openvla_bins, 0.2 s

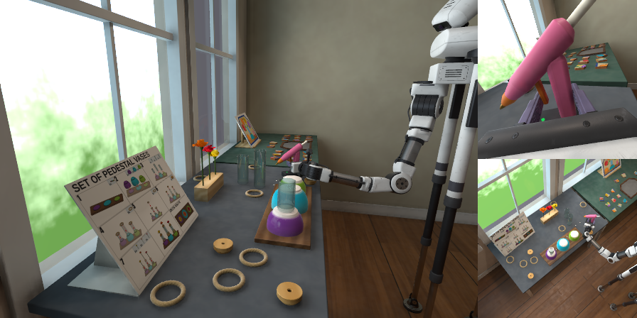R 291 21 1487, -23 -18 96, 97 -6 22, 52. Base. Camera 1255, 0 -97 -26

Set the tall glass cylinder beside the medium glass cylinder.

128 128 128 128 128 128 161 128 128 128
